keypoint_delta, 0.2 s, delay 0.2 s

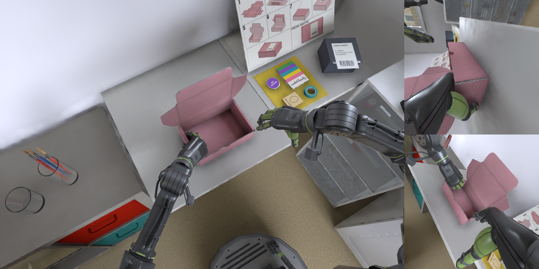R 211 774 315, 0 100 0, -86 0 52, 96, tips 15 -13 123, 21 106 124, 4 106 125, -13 107 122, -28 104 102. L -64 879 328, -35 68 65, -88 -2 -47, 4, tips 15 -32 123, 22 -51 125, 4 -51 125, -12 -51 121, -28 -50 110. Base. Camera 903, -2 92 38, 100 2 0

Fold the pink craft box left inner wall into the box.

R500500500500500500500500500t500500500i500500500m500500500r500500500l500500500 L499504549501499503493499499t503480493i498511495m501505497r500501500l501502499 B500500500
